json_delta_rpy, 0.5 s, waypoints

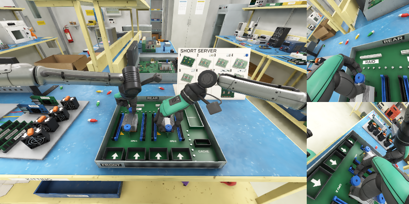R 451 -57 80, 0 0 -100, -3 100 0, 31, tips 15 24 125, 24 69 125, 6 70 125, -10 40 66, -22 39 59. L 554 101 81, 0 -2 -100, -85 -52 1, 30, tips 16 -24 125, 24 -69 125, 6 -69 126, -10 -40 66, -22 -39 60. Base. Camera 160 0 430, 79 0 -62, 0 -100 0

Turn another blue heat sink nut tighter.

{"right": {"rotation": {"roll": 0.0, "pitch": 0.1, "yaw": 2.8}, "thumb": {"thumb_x": -0.1, "thumb_y": 0.3, "thumb_z": 0.0}, "index": {"index_x": -0.3, "index_y": 0.6, "index_z": -0.2}, "middle": {"middle_x": -0.6, "middle_y": 1.0, "middle_z": -0.1}, "ring": {"ring_x": 0.0, "ring_y": 0.1, "ring_z": -0.3}, "little": {"little_x": 0.2, "little_y": 0.0, "little_z": -0.6}}, "left": {"rotation": {"roll": 0.3, "pitch": 0.3, "yaw": 2.5}, "thumb": {"thumb_x": -0.4, "thumb_y": 0.1, "thumb_z": 0.2}, "index": {"index_x": 0.0, "index_y": 0.1, "index_z": 0.0}, "middle": {"middle_x": 0.0, "middle_y": -0.1, "middle_z": 0.1}, "ring": {"ring_x": 0.0, "ring_y": -0.1, "ring_z": -0.6}, "little": {"little_x": 0.2, "little_y": 0.0, "little_z": 0.0}}, "base": {"forward": 0.1, "left": -0.1, "turn_left": 0.0}}
